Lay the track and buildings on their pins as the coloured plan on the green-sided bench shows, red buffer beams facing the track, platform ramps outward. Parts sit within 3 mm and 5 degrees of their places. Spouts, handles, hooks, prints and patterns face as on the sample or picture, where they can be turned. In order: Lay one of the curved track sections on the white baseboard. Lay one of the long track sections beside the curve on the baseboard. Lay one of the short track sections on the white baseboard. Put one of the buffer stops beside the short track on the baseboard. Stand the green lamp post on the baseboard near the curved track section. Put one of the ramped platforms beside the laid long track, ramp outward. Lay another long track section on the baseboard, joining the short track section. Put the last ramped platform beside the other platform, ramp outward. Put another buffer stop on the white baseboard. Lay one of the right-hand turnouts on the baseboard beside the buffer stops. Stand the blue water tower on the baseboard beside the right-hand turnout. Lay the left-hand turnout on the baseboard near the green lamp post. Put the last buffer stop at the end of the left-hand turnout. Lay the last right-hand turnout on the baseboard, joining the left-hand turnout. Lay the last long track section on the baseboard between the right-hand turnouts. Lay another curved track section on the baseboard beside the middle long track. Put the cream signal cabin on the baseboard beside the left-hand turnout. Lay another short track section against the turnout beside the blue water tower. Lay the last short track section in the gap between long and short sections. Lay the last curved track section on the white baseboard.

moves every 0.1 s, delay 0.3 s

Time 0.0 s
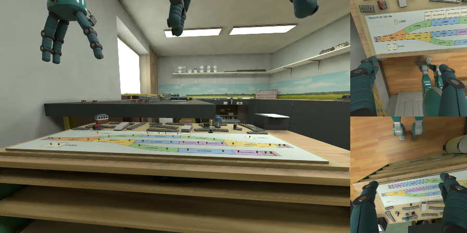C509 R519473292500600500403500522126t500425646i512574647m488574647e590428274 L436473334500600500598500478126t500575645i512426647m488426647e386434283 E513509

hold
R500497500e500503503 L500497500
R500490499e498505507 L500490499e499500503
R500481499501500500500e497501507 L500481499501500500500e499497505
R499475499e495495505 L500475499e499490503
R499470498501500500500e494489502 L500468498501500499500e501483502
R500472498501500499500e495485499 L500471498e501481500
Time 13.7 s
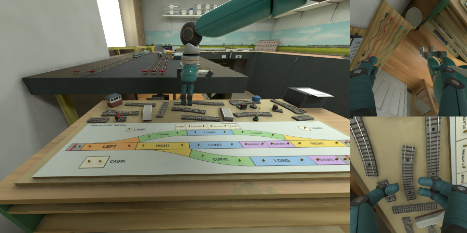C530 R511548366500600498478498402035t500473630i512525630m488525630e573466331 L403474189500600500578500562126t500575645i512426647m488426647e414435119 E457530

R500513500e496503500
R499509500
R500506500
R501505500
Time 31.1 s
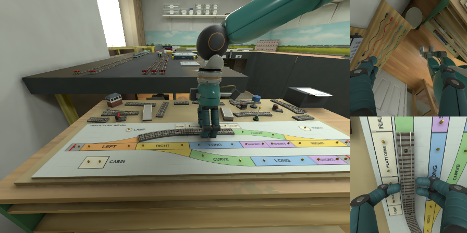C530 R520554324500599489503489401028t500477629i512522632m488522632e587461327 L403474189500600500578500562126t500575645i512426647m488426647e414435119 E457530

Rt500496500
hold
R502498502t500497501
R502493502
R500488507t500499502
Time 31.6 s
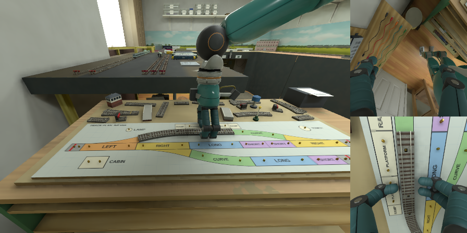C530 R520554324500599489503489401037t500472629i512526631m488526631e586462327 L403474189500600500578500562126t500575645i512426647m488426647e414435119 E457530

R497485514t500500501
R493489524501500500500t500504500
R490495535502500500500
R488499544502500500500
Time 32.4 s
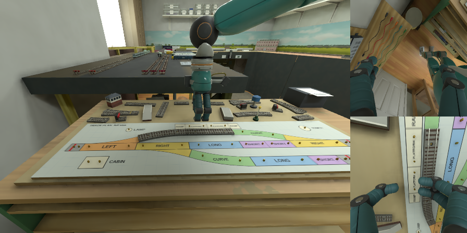C530 R516548340500600491503491400036t500473630i512526631m488526631e583461328 L403474189500600500578500562126t500575645i512426647m488426647e414435119 E457530

R486500550503500500500
R488502546
R489500541503500500500
R492500531
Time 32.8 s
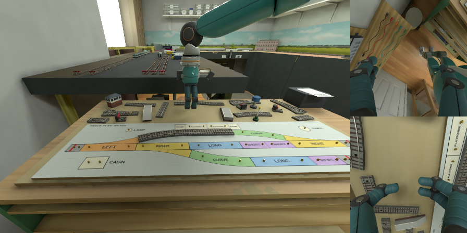C530 R510548361500600493503493400036t500473630i512526631m488526631e572466331 L403474189500600500578500562126t500575645i512426647m488426647e414435118 E457530

R495500521
R498500512
hold
R500500501501501500500
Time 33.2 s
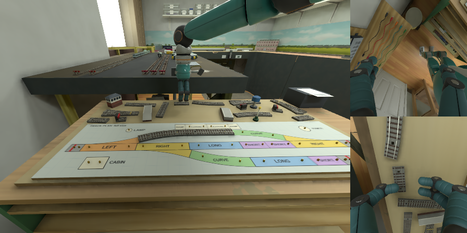C530 R505549379500600496503496400036t500473630i512526631m488526631e559471333 L403474189500600500578500562126t500575645i512426647m488426647e414435119 E457530

hold
hold
R500504500
R499507500501500500500
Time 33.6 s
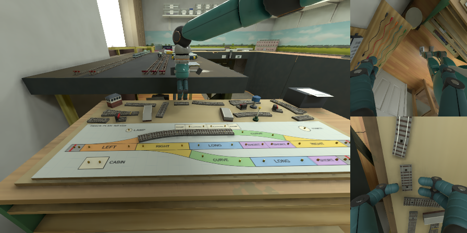C530 R504548382500600496503496400036t500473630i512526631m488526631e557472333 L403474189500600500578500562126t500575645i512426647m488426647e414436119 E457530

R499511501
R499513501
R500514500
R500512500
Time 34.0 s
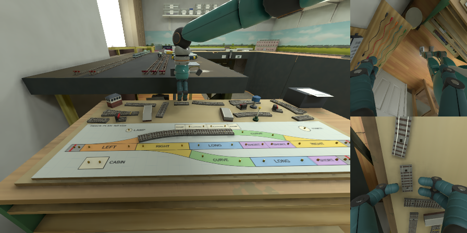C530 R504550382500600497502497400036t500473630i512526631m488526631e556473333 L403474189500600500578500562126t500575645i512426647m488426647e414436119 E457530

R500509500
R500507500
hold
hold
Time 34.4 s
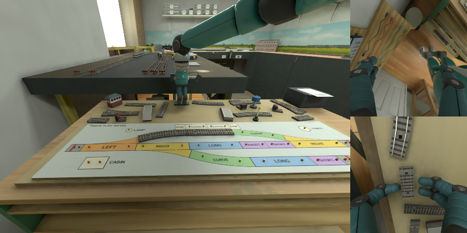C530 R504555382500600498502498400036t500473630i512526631m488526631e555476333 L403474189500600500578500562126t500575645i512426647m488426647e414436119 E457530

R500502499500500499500
hold
hold
Rt500503500i500496500m500496500
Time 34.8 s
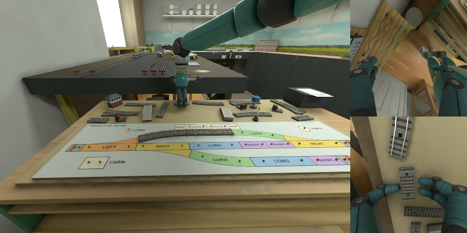C530 R504557382500600498502498400035t500473629i512526631m488526631e554477333 L403475189500600500578500562126t500575645i512426647m488426647e414436119 E457530

R500503500t500504500i500495500m500495500
hold
Rt500503500i500495500m500495500
Ri500495500m500495500
Rt500502501
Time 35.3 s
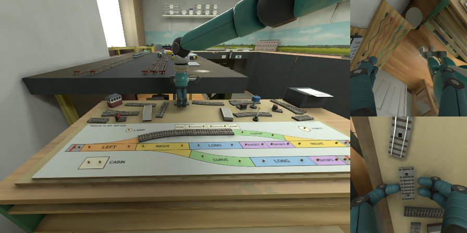C530 R504557382500600498502498400031t500475629i512523630m488523630e554477332 L403475189500600500578500562126t500575645i512426647m488426647e414436119 E457530

Rt500498501i500495501m500496501
Rt500501500i500499500m500499500
Rt500504498i500497498m500497498
R501503500t500508496i500495497m500496497
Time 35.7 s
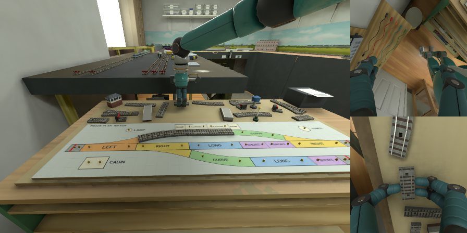C530 R504557382500600498502498400024t500477629i512518631m488518630e554477332 L403475189500600500578500562126t500575645i512426647m488426647e414436119 E457530

Rt500508496m500495497
Rt500509497i500493498m500493498
R501501500
R501498500
R500493500i500493497
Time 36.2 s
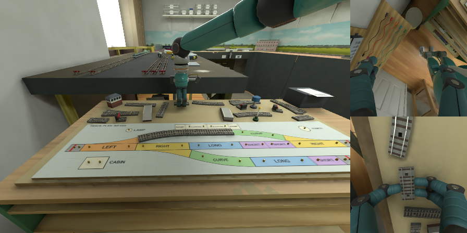C530 R504557382500600498502498400022t500478628i512517630m488517629e554477332 L403474189500600500578500562126t500575645i512426647m488426647e414436119 E457530

R500486500e504488502
R500480500t500510496i500492497m500493497e505485502
R500483499e504490501
R500487500
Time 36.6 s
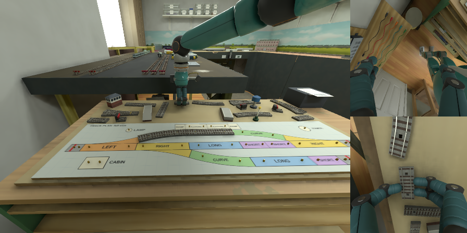C530 R504555382501600498502498400021t500478629i512516630m488516630e554476333 L403474189500600500578500562126t500575645i512426647m488426647e414436119 E457530

R500495500
hold
hold
hold
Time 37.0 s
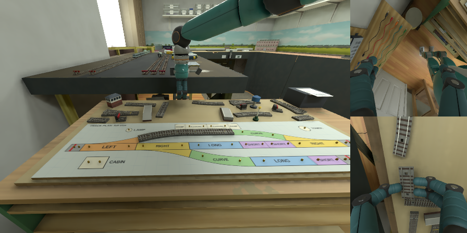C530 R504548382501600498502498400021t500479630i512516630m488516630e556471333 L403474189500600500578500562126t500575645i512426647m488426647e414435119 E457530

R501494499
R502488497500499500500
R506486490500497501500
R513489481500496500500
R521494470500494500500
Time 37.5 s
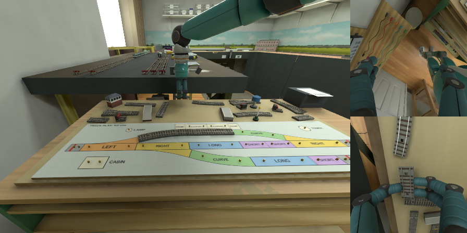C530 R504547382501600498502498400021t500479630i512516631m488516630e557471333 L403474189500600500578500562126t500575645i512426647m488426647e414435119 E457530

R526498461499491500500t500511494i500493497m500493498
R529500455499490500500e544481489
R530499454499490500500
R530499453499490500500
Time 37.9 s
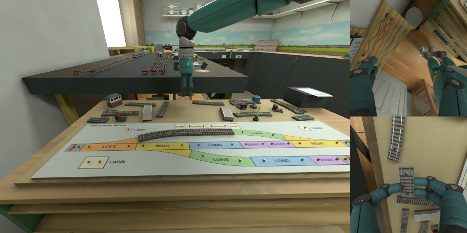C530 R509543374500600499509499400021t500479630i512516631m488516630e568466332 L403474189500600500578500562126t500575645i512426647m488426647e414435119 E457530

R530500453499490500500
R530500454499490500500
R530500454499489500500
R527500458499490500500
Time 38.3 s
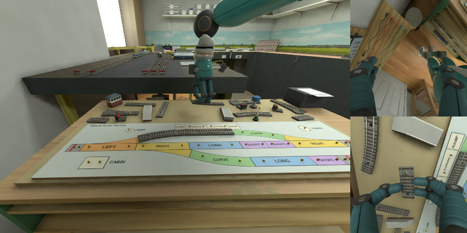C530 R521542357501600499521498402021t500479630i512516631m488516631e586458327 L403474189500600500578500562126t500575645i512426647m488426647e414435119 E457530

R523500464499492500500
R516500474499495500500
R510500484499497500500
R504500493499498500500
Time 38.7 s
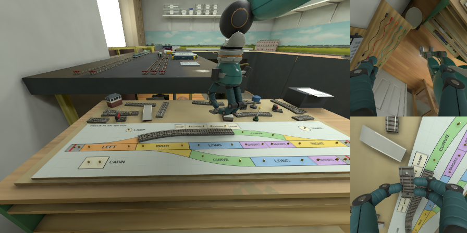C530 R534543337501600499536499407021t500479630i512516631m488516631e599450319 L403474189500600500578500562126t500575645i512426647m488426647e414435119 E457530

hold
hold
R500500501
B500500499
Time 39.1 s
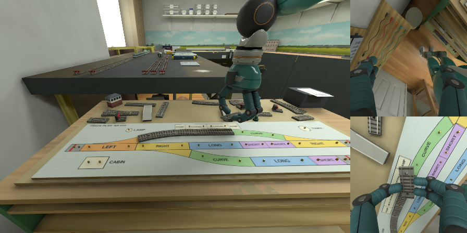C530 R540543327501600498543498410021t500479630i512516631m488516631e603447315 L403474189500600500578500562126t500575645i512426647m488426647e414435119 E457530

B501501491
B502504477
B504507461
B506510447
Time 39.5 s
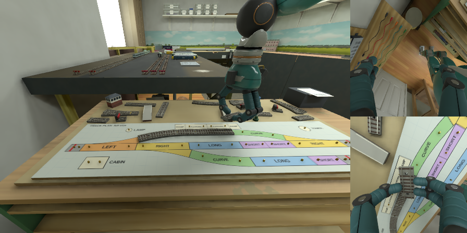C530 R541543328501600498543498410021t500479630i512516631m488516631e603447315 L403474189500600500578500562126t500575645i512426647m488426647e414435119 E457530

B507512437
B507513432
B508512430
Rt500511493i500493498 B508511434
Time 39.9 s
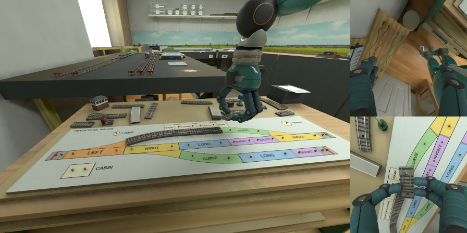C530 R540545333501600498540498408021t500479630i512516631m488516631e602449318 L398476199500600500580500560126t500575645i512426647m488426647e406437128 E457530

B507511440
B505509452
B503506466
B501503483
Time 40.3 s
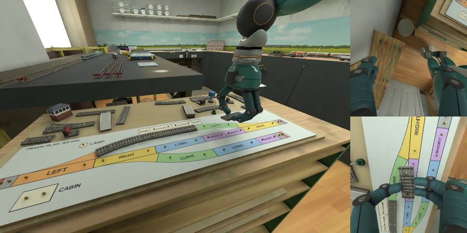C529 R542549331501600498543498410021t500479630i512516631m488516631e606453316 L404481193500600500578500562126t500575645i512426647m488426647e412442125 E457530

hold
hold
hold
hold
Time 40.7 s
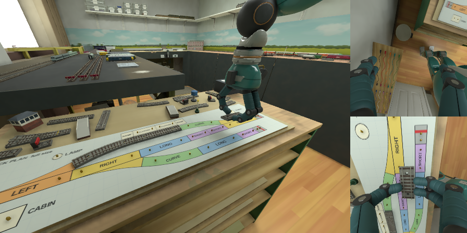C530 R545548331501600498542498409021t500479630i512517632m488517631e607452318 L405479195500600499579500561126t500575645i512426647m488426647e415441124 E457530

R501500500
R504502499
R509505496501500500500
R517508494
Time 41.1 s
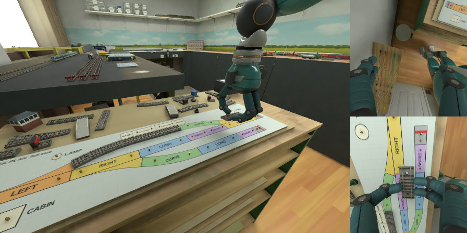C530 R544548331501600498542498409021t500479630i512517632m488517631e607452318 L405479194500600500579500561126t500575645i512426647m488426647e415440124 E457530

R523510492502500500500
R523511492
R519512493501500500500
R512512496501499500500
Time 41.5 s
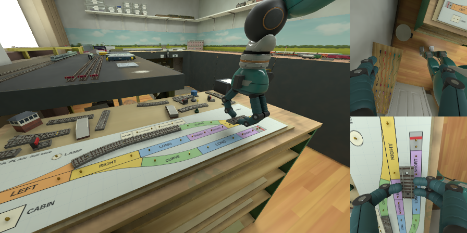C530 R550550330501600499542499409021t500479630i512517632m488517631e609450316 L405479194500600500579500561126t500575645i512426647m488426647e415441123 E457530

R505511499
R501509500
R500508500
R500507500
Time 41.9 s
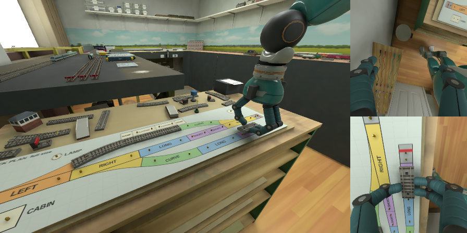C530 R556555327501600501543500409021t500479630i512517632m488517631e611448313 L405479194500600500579500562126t500575645i512426647m488426647e415440124 E457530

R500506500
R501506500
R501506500
R501506500t500510495i500491496
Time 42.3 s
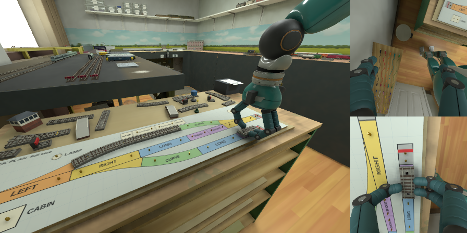C530 R556558327501600501542501409021t500479629i512517632m488517631e611450314 L405479194500600500579500562126t500575645i512426647m488426647e415441124 E457530

hold
hold
R501498499
R501490499
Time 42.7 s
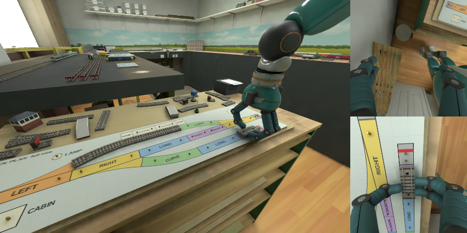C530 R556559328500600501543501410021t500479628i512518631m488518631e611451315 L405480194500600500579500562126t500575645i512426647m488426647e415441124 E457530

R500479500
R498473500
R494480502
R488491504499501500500
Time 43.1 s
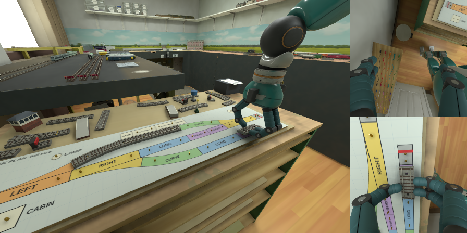C530 R557556327501600501543500410020t500479630i512516631m488516630e611449314 L405479194500600499579500561126t500575645i512426647m488426647e415440123 E457530

R480498507498501500500
R474500509497500500500
R477500508
R484500505499500500500
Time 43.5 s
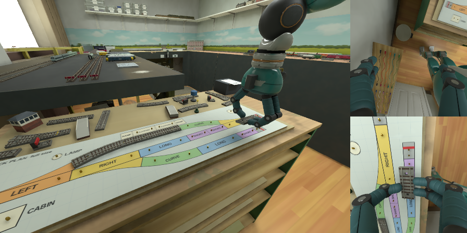C530 R553549328501600500542500409020t500479630i512516631m488516630e612446312 L405479194500600500579500562126t500575645i512426647m488426647e415441124 E457530

R493500502
Ri500494498m500494498
hold
hold
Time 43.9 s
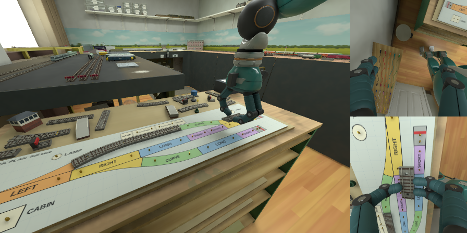C530 R545549331501600497542497409020t500479630i512516631m488516630e607452318 L405479194500600500579500562126t500575645i512426647m488426647e415440123 E457530

R505502498
R510504497501500500500
R517507495502501500500
R523509492503501500500
R523510492504500500500
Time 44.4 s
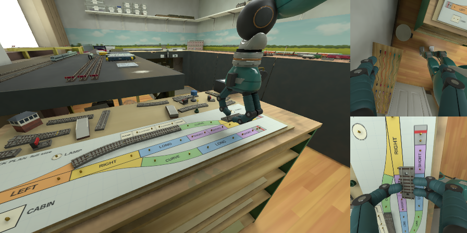C530 R545549331501600497542497409020t500479630i512516631m488516631e607452318 L405479194500600500579500562126t500575645i512426647m488426647e415440123 E457530

R520510493
R512510496501500500500
R506510498501500500500
R501510499
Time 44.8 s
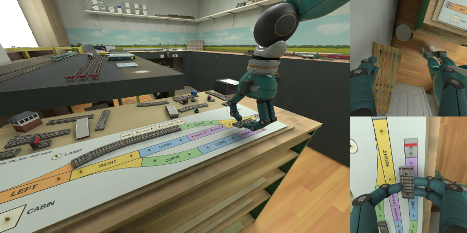C530 R554553328501600502541501409020t500479630i512516631m488516631e611449314 L405479194500600500579500562126t500575645i512426647m488426647e415440123 E457530

R500508500
R500507501
R500506500
R500505500
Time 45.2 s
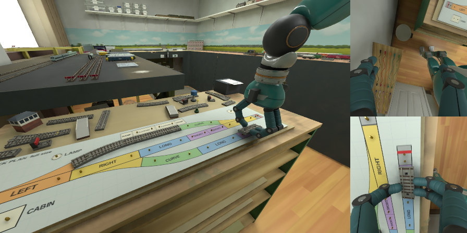C530 R557557327501600503541503409020t500479630i512516631m488516631e611449313 L405479194500600500579500562126t500575645i512426647m488426647e415441123 E457530

R500507500
hold
Rt500509496i500493497m500493497
hold
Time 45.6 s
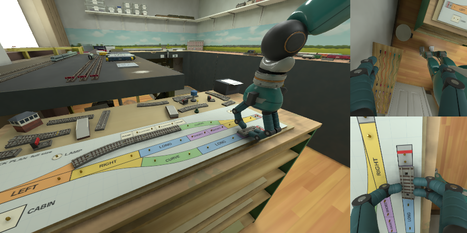C530 R557559327501600504541503409020t500479629i512516630m488516630e611450314 L405479194500600500579500562126t500575645i512426647m488426647e415441124 E457530

hold
R501498500
R500490500m500495500
R499479500
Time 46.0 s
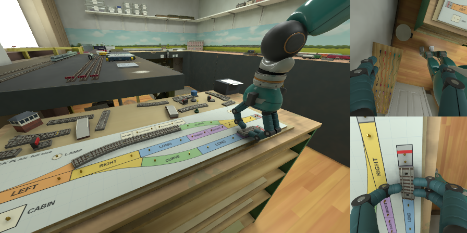C529 R554560327501600504542503409020t500478629i512515629m488515628e608452315 L404481193500600500578500562126t500575645i512426647m488426647e414442123 E457530

R499473500t500511494i500495499
R494480501499500500500
R487491504498500500500
R479499508496500500500
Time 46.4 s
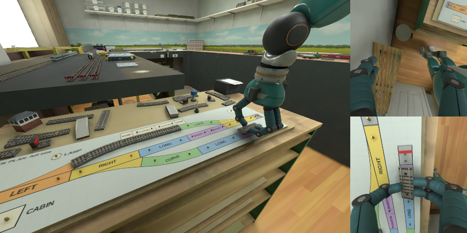C530 R557556327501600503541503409019t500478630i512515629m488515629e612447312 L405479194500600499579500561126t500575645i512426647m488426647e415440123 E457530

R473500510496499500500
R476500508497499500500
R484500505498500500500
R493500502
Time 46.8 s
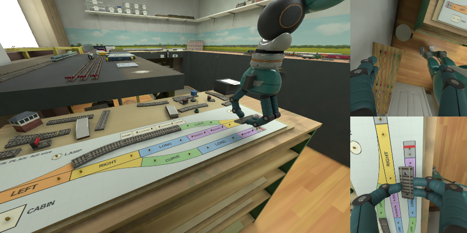C530 R553549328501600501541501409019t500479630i512515630m488515630e611448313 L405479194500600500579500562126t500575645i512426647m488426647e415441124 E457530

hold
hold
R505502499502500501500
R510503497505500501500
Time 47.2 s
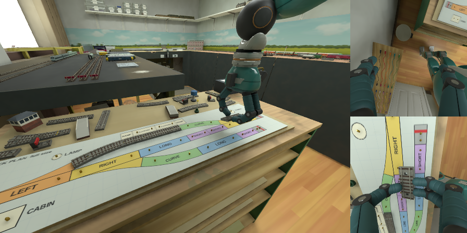C530 R544549331501600497542497409019t500479630i512515630m488515630e607453318 L405479194500600500579500561126t500575645i512426647m488426647e415440124 E457530

R517505494509500503500
R522507492512500504500t500511493i500495499
R523509491512500505500
R520510491511500504500
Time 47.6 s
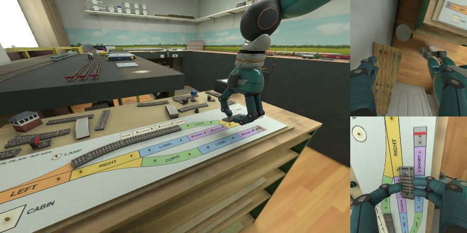C530 R546550331500600500542500409019t500479630i512515630m488515630e608451317 L405479194500600500579500561126t500575645i512426647m488426647e415440123 E457530

R514511494507500503500
R507511497503500502500
R502508500
R500505500
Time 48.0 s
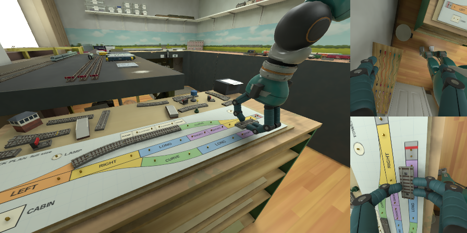C530 R555553328494598517541518411020t500479630i512515630m488515630e613445310 L405479194500600500579500562126t500575645i512426647m488426647e415441124 E457530

R500503500
hold
hold
hold
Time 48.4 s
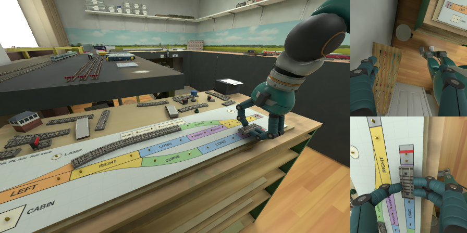C530 R557557327492598520540522411020t500479630i512515630m488515630e613446310 L405479194500600500579500562126t500575645i512426647m488426647e415440123 E457530

hold
R500499500501500500500
R500499501t500511492i500495499
hold
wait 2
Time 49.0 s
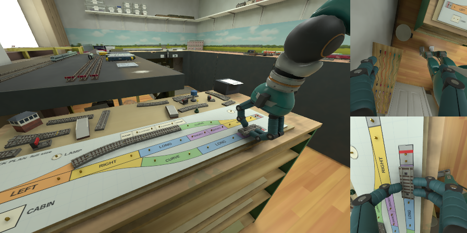C530 R557557327492598520541522411020t500479630i512515630m488515630e613446310 L405479194500600500579500562126t500575645i512426647m488426647e415441123 E457530

R499500500499500500500
R499500501
R498501502499501499500
R498503502
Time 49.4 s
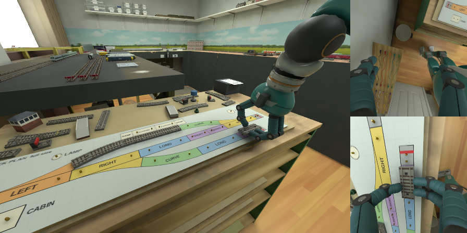C530 R557557327492597521540522411020t500479630i512516630m488516630e613446310 L405479194500600500579500562126t500575645i512426647m488426647e415440124 E457530

R499504501
R501505500
R500506499
R500506499
